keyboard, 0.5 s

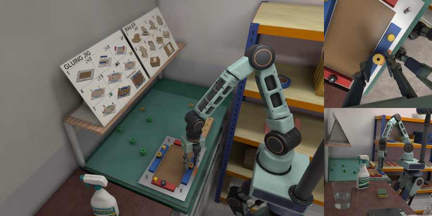R 119 930 743, 0 100 1, 94 0 35, 35. Base. Camera 1010, -2 62 79, 100 3 0

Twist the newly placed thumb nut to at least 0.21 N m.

> e50 x35
